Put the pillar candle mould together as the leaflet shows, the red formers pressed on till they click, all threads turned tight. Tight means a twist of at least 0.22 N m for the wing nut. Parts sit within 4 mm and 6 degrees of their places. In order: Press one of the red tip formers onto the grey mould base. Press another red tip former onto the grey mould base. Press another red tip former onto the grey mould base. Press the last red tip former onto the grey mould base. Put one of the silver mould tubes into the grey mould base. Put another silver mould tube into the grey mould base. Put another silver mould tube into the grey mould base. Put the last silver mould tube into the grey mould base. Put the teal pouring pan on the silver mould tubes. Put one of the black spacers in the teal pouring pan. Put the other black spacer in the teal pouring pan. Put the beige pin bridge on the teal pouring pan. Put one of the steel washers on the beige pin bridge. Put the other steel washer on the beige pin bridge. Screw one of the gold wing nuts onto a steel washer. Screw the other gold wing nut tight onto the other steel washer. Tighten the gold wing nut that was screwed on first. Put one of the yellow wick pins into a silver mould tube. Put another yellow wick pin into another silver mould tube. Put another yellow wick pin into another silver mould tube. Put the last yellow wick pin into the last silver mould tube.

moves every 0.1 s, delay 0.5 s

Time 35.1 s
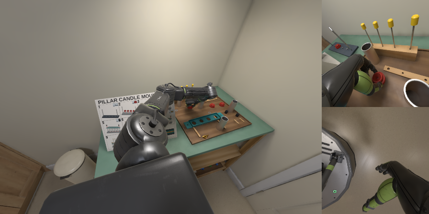C542 R548746153425567500566574492096t515488623i521606624m504606625r487607622l472604602e553622150 L558635405511597523589501454015t515475624i516434625m506456564r490459557l478459551e506575354 E573542

L495463499506525493500
L493465499508525493500
L489468499509525493500
L485470499509524493500
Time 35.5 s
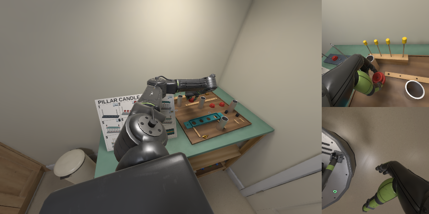C542 R548746153426567500566574492096t515488623i521606624m504606625r487607622l472604602e553622150 L557618406520596522576499435016t515475624i516434625m506455563r490457556l478458551e496568358 E573542

L481473499510524494500e451470484
L478476499511524494500
L474480500512523494500
L471484500512523495500
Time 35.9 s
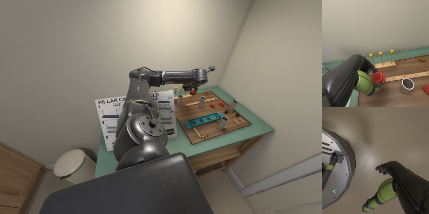C542 R548746153425567500566574492096t515488623i521606624m504606625r487607622l472604602e553622150 L556603406537591521547501412016t515475624i516434625m506455563r490457556l478458551e477558358 E573542

L469487499513523496500
L467490499514523497500
L465493500514523498500
L463495500514523499500
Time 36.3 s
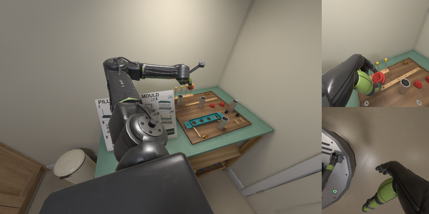C542 R548746153426567500567574492096t515488623i521606624m504606625r487607622l472604602e554621150 L548592406551584518514513402016t515475624i516434625m506455563r490457556l478458551e457545352 E573542

L461497499513523501500
L457498499512522504500
L452498499508517506500
L447498498502511508500
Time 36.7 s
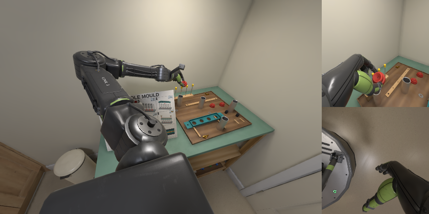C542 R549746153426567500567574492096t515488623i521606624m504606625r487607622l472604602e554621150 L535587406561578515482532407016t515475624i515434625m506455563r490457556l478458551e440536340 E573542

L444499498496506512500
L443502499492502515500
L445508500490500518500e516469499
L449516501490500520500
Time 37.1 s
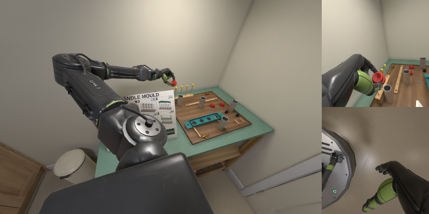C542 R549746153426567500567574492096t515488623i521606624m504606625r487607622l472604602e554621150 L516586405562578509453546425016t515475624i516434625m506455563r490457556l478458551e431535330 E573542

L461530501490500519500
L476542500491500515500
L490546500494500511500
L498542501497500507500
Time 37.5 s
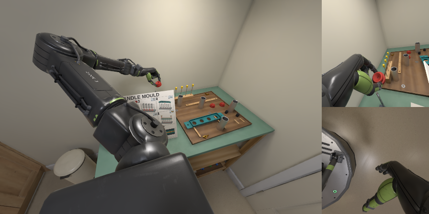C542 R549746153426567500567574492096t515488623i521606624m504606625r487607622l472604602e554621150 L491587404547588499440531426016t515475624i516434625m506455563r490457556l478458551e432522325 E573542

L501534500499500504500
L502525499
L501513499
hold
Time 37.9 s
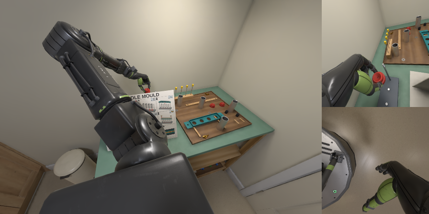C542 R549746153426567500567574492096t515488623i521606624m504606625r487607622l472604602e554621150 L474602404524596486436505424016t515475624i515434625m506455563r490457556l478458551e440517330 E573542

hold
hold
hold
hold
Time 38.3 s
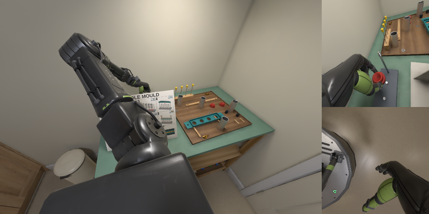C542 R549746153426567500567574492096t515488623i521606624m504606625r487607622l472604602e554621149 L474616404519597484435501424016t515475624i516434625m506455563r490457556l478458551e442524335 E573542

L502499499
hold
L502499499
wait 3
Le507496504
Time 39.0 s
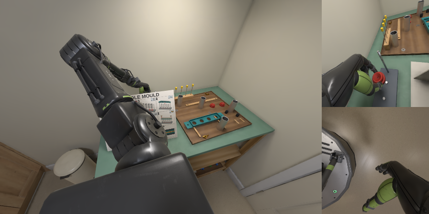C542 R549746153426567500567574492096t515488623i521606624m504606625r487607622l472604602e554621150 L474616404519597485435501424016t515475624i516434625m506455563r490457556l478458551e441525336 E573542

L501500499e513492507
Le515492508
L501500499499500500500e515493507
Le512495506
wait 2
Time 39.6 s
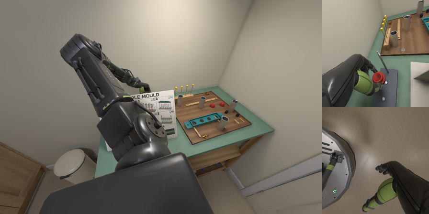C542 R549746153426567500567574492096t515488623i521606624m504606625r487607622l472604602e554621150 L475616404519597485435501424016t515475624i516434625m506455563r490457556l478458551e443524336 E573542

hold
L504512500
L506526501
L507533501
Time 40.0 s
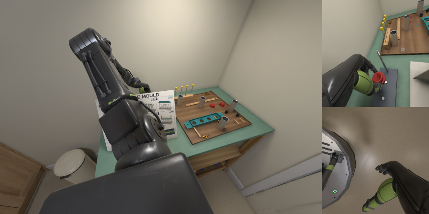C542 R549746153426567500567574492096t515488623i521606624m504606625r487607622l472604602e554622150 L474616404519597484436500424016t515475624i515434625m506455563r490457556l478458551e448521339 E573542

L506531501500500501500
L505525500
L503518499
L501509499
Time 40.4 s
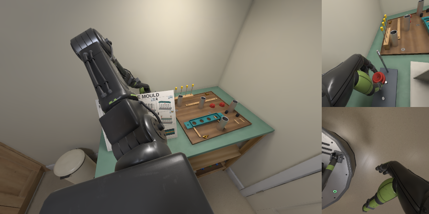C542 R549746153426567500567574492096t515488623i521606624m504606625r487607622l472604602e554622150 L475618404519597484436501424016t515475624i516434625m506455563r490457556l478458551e449522340 E573542

L501502499
hold
hold
L501502499
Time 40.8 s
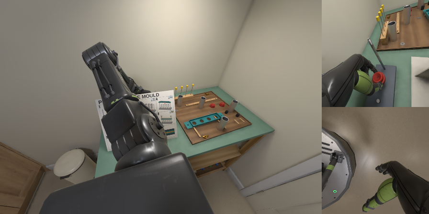C542 R549746153426567500567574492096t515488623i521606624m504606625r487607622l472604602e554622150 L477632405519597484435500424016t515475624i516434625m506455563r490457556l478458551e450532344 E573542

L502508500
L503510500
L502508500
L500506499
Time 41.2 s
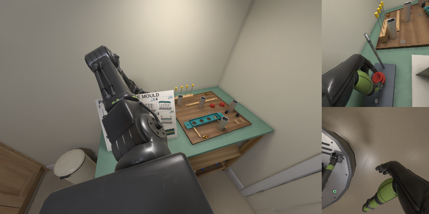C542 R549746153426567500567574492096t515488623i521606624m504606625r487607622l472604602e554622150 L477635405519597484435500424016t515475624i516434625m506455563r490457556l478458551e450534345 E573542

L501506499
L501506499
L501506500
L500506499
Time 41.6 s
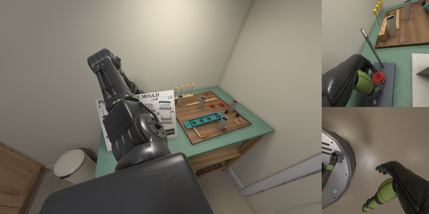C542 R549746153426567500567574492096t515488623i521606624m504606625r487607622l472604602e554622150 L478638405519597484435500424016t515475624i516434625m506455563r490457556l478458551e450536346 E573542

L501508499500500500500
L501509499
L501510499
L501511499
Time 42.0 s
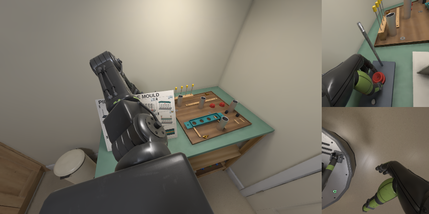C542 R549746153426567500567574492096t515488623i521606624m504606625r487607622l472604602e554622150 L478641405519597484435500424016t516475624i516434625m506455563r490457556l478458551e451538347 E573542

hold
L501511499
hold
L501512499
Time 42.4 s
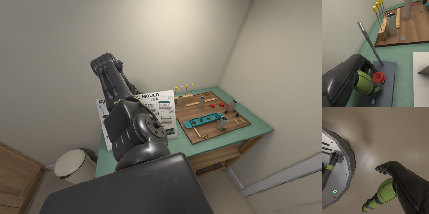C542 R549746154426567500567574492096t515488623i521606624m504606625r487607622l472604602e553622151 L478641406520597485436501424016t516475624i516434625m506455563r490457556l478458551e451540349 E573542

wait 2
L501499500t500489497i501511497
L502497499t499500500i500501500
L502497499t500503500i500499500
L501494498t500503500i500496500
L500480498t500509500i500489500m500501503r500501502l500501501
L498465498t500509500i500489500m500501506r500504503l501502505
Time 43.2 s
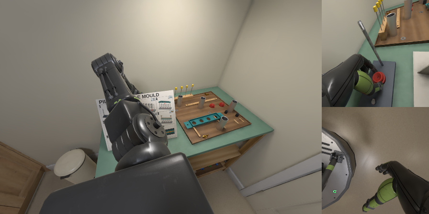C542 R549746154426567501567574492096t515488623i521606624m504606625r487607622l472604602e553622151 L478641407520597485436502424016t517475624i516434625m506455563r490457556l478458551e451540349 E573542

L496452498t500505500r500501505l500501503
L496444498t499501500m500500506r500501503l501501505
L497439498m500500505r500499505l501501504
L500438498500500499500m500501505
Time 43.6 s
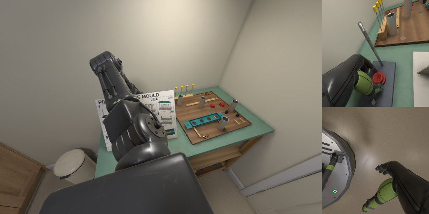C542 R549746153426567500567574492096t515488623i521606624m504606625r487607622l472604602e554622150 L478640405519597484435500424020t516478624i515432625m506455563r490457556l478458551e451538347 E573542

L509439499502500496500l500500502
L521443499504500493500r500500502l500500501
L537452499506499490500
L550464499507498487500
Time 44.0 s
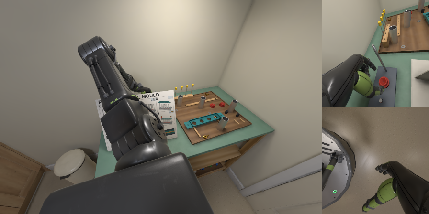C542 R549746153426567500567574492096t515488623i521606624m504606625r487607622l472604602e554622150 L476622405519597484436500423033t516486624i515421625m506456569r490459560l478460555e449524342 E573542

L559477499509497484500r500501501
L562487498510496483500
L563495498509496483500
L562499498508495485500
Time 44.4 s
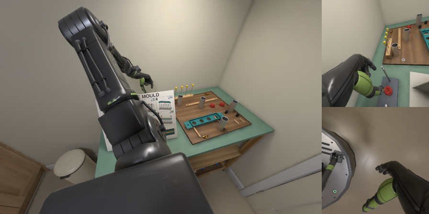C542 R549746153426567500567574492096t515488623i521606624m504606625r487607622l472604602e554622150 L480596405524596488436506423032t515486625i515421625m506457574r490459564l479461559e451509333 E573542

L559501497506495488500
L555502497504496491500
L556503497502496495500
L560504497500495500500e522542529
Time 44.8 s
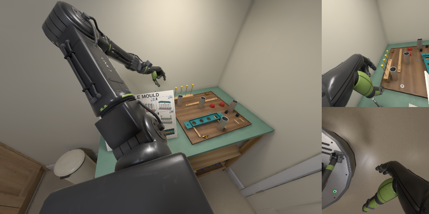C542 R549746153426567500567574492096t515488623i521606624m504606625r487607622l472604602e553622150 L504585405545589501443529423032t515486625i515421625m506457574r490460566l479461559e444510329 E573542

L563506496497494505500
L563509496494494509500
L562513496491495514500
L562516496490495517500
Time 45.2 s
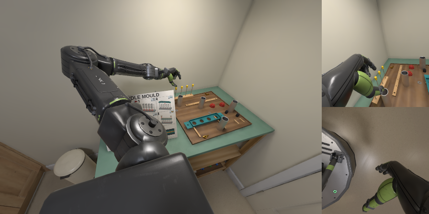C542 R549746153426567500567574492096t515488623i521606624m504606625r487607622l472604602e554622150 L530586405560579512455545423032t515486625i515421625m506457574r490460566l479461559e436534335 E573542

L561518494489495519500
L561519494489495520500
L559520493490496518500e587521506
L556521493493496515500
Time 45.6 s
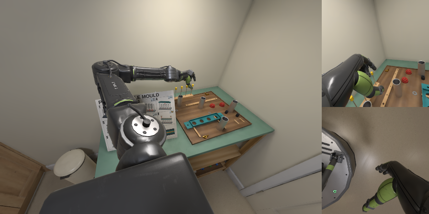C542 R549746153426567500567574492096t515488623i521606624m504606625r487607622l472604602e553622150 L556589404555583513459540418032t515486625i515421625m506457574r490460566l479461559e451546349 E573542

L549518494496497511500
L541518495498497507500
L529517497499498504500
L519516499
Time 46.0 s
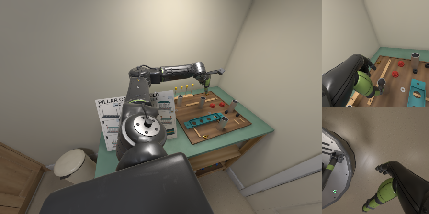C542 R548746153426567500566574492096t515488623i521606624m504606625r487607622l472604602e553622150 L582598402530595501458514411032t515486625i515421625m506457574r490460566l479461559e483558359 E573542

L510511500
hold
hold
hold
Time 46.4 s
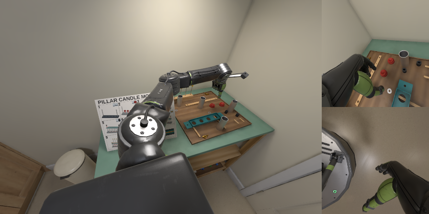C542 R548746153425567500566574492096t515488623i521606624m504606625r487607622l472604602e553622150 L603606399513599493460499408032t515486625i515421625m506457574r490460566l479461559e513562355 E573542

hold
hold
hold
L498498499
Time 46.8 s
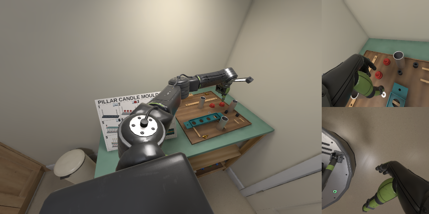C542 R548746153426567500566574492096t515488623i521606624m504606625r487607622l472604602e553622150 L609612399511599493461498408032t515486625i515421625m506457574r490460566l479461559e521564352 E573542

hold
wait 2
L499499499 B501500501
B509499503
B521498507
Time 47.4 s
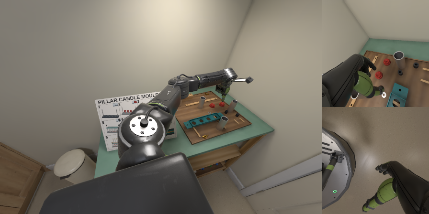C542 R548746153425567500566574492096t515488623i521606624m504606625r487607622l472604602e553622150 L608612399512599494461499408032t515486625i515421625m506457574r490460566l479461559e520564352 E573542

B534497511
B543497515
B550497517
B552496518
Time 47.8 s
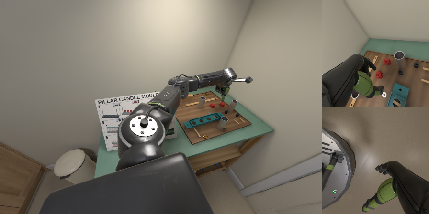C542 R548746153426567500567574492096t515488623i521606624m504606625r487607622l472604602e553622150 L608611399512599494461499408032t515486625i515421625m506457574r490460566l479461559e520564352 E573542

B551496518
L497497499 B546497516
B537498513
B525498509
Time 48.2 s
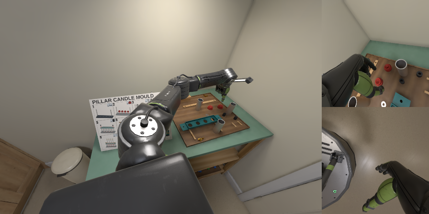C542 R549746154426567500567574492096t515488623i521606624m504606625r487607622l472604602e550622149 L609611399512599494461499408032t515486625i515421625m506457574r490460566l479461559e520564351 E573542

B513499504
hold
hold
hold
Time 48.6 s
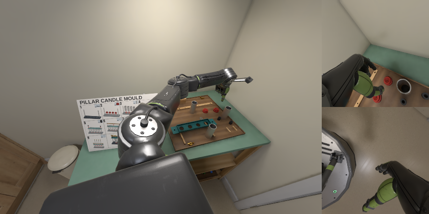C542 R547746153425567500566574492096t515488623i521606624m504606625r487607622l472604602e549622149 L608612399511599494461498408032t515486625i515421625m506457574r490460566l479461559e517564351 E573542

hold
hold
hold
hold
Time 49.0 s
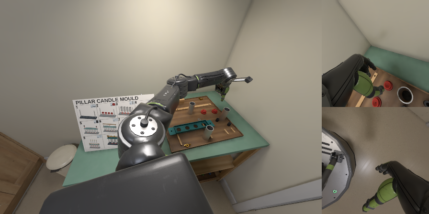C542 R547746153426567500566574492096t515488623i521606624m504606625r487607622l472604602e552622149 L607611399512599494461499408032t515486625i515421625m506457574r490460566l479461559e519564352 E573542

hold
hold
L497514500t500502500i500498500
L496530501
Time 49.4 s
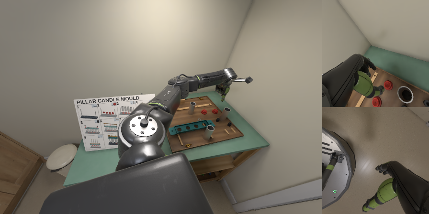C542 R548746153425567500566574492096t515488623i521606624m504606625r487607622l472604602e553622150 L608612399511599493461498408032t515486625i515421625m506457574r490460566l479461559e520564352 E573542

L494540501501499499500t500502500
L494539501
L495534500
L497526500
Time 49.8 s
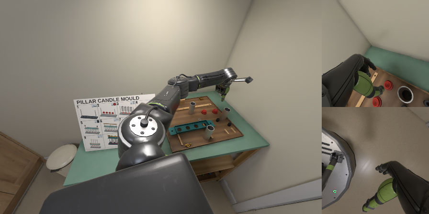C542 R548746153426567500567574492096t515488623i521606624m504606625r487607622l472604602e553622150 L608612399512599494461499408032t515486625i515421625m506457574r490460566l479461559e520564352 E573542

L498514500
hold
hold
hold
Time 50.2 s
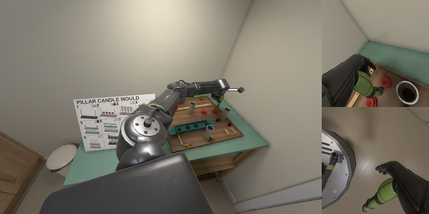C542 R548746153425567500566574492096t515488623i521606624m504606625r487607622l472604602e553622150 L606629400512599494461500408035t515488625i515419625m506457574r490460566l479461559e519570351 E573542

hold
L500505498t500495500i499505500
L500512497
L500516497t500495500i500505500
L500515498t500496500i500505500
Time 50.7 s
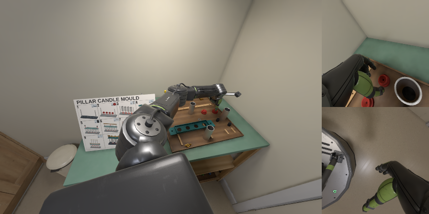C542 R548746153426567500566574492096t515488623i521606624m504606625r487607622l472604602e553622150 L605634400512599494461500408035t515488625i515419625m506457574r490460566l479461559e519574350 E573542

L499512499t500496500i500505500
L499508499t500496500i500505500
L499504499t500496500i500505500
Lt500495500i500505500
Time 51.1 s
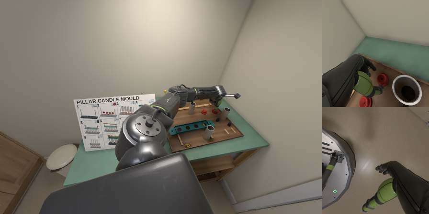C542 R548746153426567500566574492096t515488623i521606624m504606625r487607622l472604602e553622150 L606638399512599494461500408029t515484625i515423625m506457574r490460566l479461559e520575350 E573542

Lt500499500i500501500
Lt500493498i501508498m500500499r500500499
Lm500500498r500500498l500500498
Lt500492498i501509498m500500497r500500497
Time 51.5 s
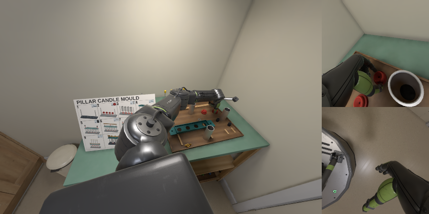C542 R548746153425567500566574492096t515488623i521606624m504606625r487607622l472604602e553622150 L606643399512599494461500408021t515479625i515429625m506457574r490460566l479461559e521577348 E573542

Lt501492499l500500498
L499499499t501491499i501508499m500500497r500499498l501499498
L499495499t501490498i501509498r500499498
L499491499t501489498i501511498m500500498r500499498l500499498
L500484500t501487497i502513497m500499498r500499498l500500498
L499481499t501488497i502512497m500500497r500500497l500500498e497489505
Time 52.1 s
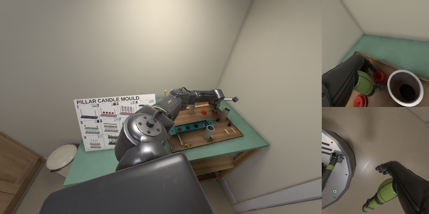C542 R548746153426567500566574492096t515488623i521606624m504606625r487607622l472604602e553622150 L606643399513599495461500408016t515476624i515433625m507457572r490460564l478461558e522577348 E573542

L499485499t500490498i501509498m500500497r500500497l500499498
Lt501490498m500500497l500499498
Lr499499498l500499498
Lm500499498
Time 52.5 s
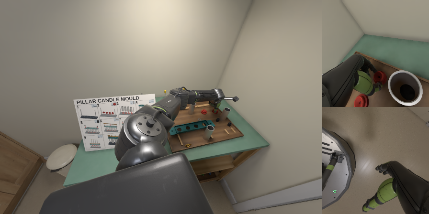C542 R548746153425567500566574492096t515488623i521606624m504606625r487607622l472604602e553622150 L606642399512599495461500408015t515475624i515433625m507457569r490459561l479460555e521577349 E573542

hold
Lr500499499l500500499
L499489498
L499474499
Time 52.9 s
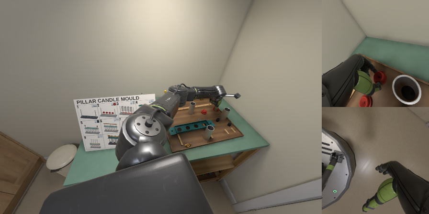C542 R548746153426567500566574492096t515488623i521606624m504606625r487607622l472604602e553622150 L606637400512599495461500408015t515475624i515433625m507456565r490459558l478459553e520574350 E573542

L499457499
L498447499
L496441498i502511497m500499499
L490439498t500487497i502513496
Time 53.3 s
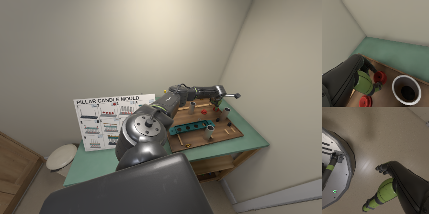C542 R548746153425567500566574492096t515488623i521606624m504606625r487607622l472604602e553622150 L606637399512599494461500408016t515475624i515433625m507455563r490458557l478458551e520574350 E573542

L478444498500501499500t501485496i503515495
L462454497499501498500t501483495i502517495e459482513
L449467497497500496500t502480494i503518494
L441480497495500495500t502478494i503520494
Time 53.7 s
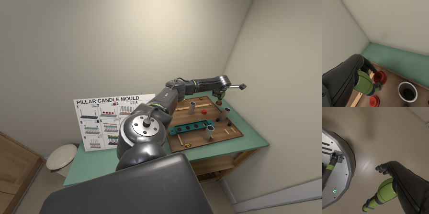C542 R548746153426567500566574492096t515488623i521606624m504606625r487607622l472604602e553622150 L605618399513599495462500408016t515475624i515433625m507455563r490457556l478458551e517568352 E573542

L437491496495500494500
L437496496494501493500t502479494i503520493
L437499495494501494500i503521493
L437499495494500494500
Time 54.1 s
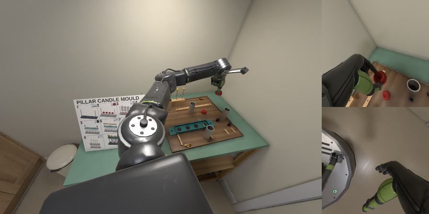C542 R548746153425567500566574492096t515488623i521606624m504606625r487607622l472604602e552622150 L594597399515599494461500408016t515475624i515434625m507454562r490457556l478458551e506560357 E573542

L437500495495500495500e438480477
L437500496496500496500e444484473
L439500496496496498500
L441500496496487501500
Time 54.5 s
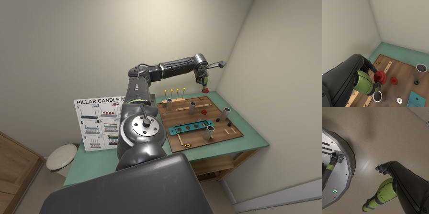C542 R548746153425567500566574492096t515488623i521606624m504606625r487607622l472604602e553622150 L569594397524596486461497408015t515474624i516434625m507454562r490457556l478458551e478555358 E573542

R500500500 L445500495497480504500
L450499495497476506500
L454499496498475507500
L457499497499475508500e487489484
